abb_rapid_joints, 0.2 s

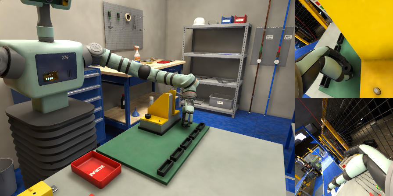R joints 30 114 30 143 -141 85 -36, 387 -234 523, 82 57 -8, 57 -82 -2, 81, tips 13 -10 103, 18 89 104, 3 90 105. L joints 56 49 -38 57 119 -79 -21, 600 279 31, -13 -11 -98, -63 77 0, 23, tips 13 -18 104, 18 -54 105, 3 -54 105. Torso joints 257. Base. Camera 880 -461 401, -53 80 -30, 83 55 0
T_ROB_R: MoveAbsJ [30.3,113.6,29.7,143.0,-140.7,85.1,-36.3], vmax, fine, tool0;
T_ROB_R: g_MoveTo 80.6;
T_ROB_R: Set_thumb [12.6,-10.3,103.3];
T_ROB_R: Set_index [17.8,89.0,104.3];
T_ROB_R: Set_middle [3.4,89.6,105.3];
T_ROB_L: MoveAbsJ [56.4,48.6,-38.4,56.9,119.1,-78.9,-21.1], vmax, fine, tool0;
T_ROB_L: g_MoveTo 23.1;
T_ROB_L: Set_thumb [12.9,-18.2,104.4];
T_ROB_L: Set_index [17.7,-53.6,105.1];
T_ROB_L: Set_middle [3.5,-54.3,105.3];
Set_torso [256.8];
Set_base [0.0,0.0,0.0];

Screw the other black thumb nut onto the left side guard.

T_ROB_L: g_MoveTo 7.3;
T_ROB_L: Set_thumb [13.9,-30.9,102.5];
T_ROB_L: Set_index [17.6,-46.0,103.8];
T_ROB_L: Set_middle [3.5,-53.0,104.6];
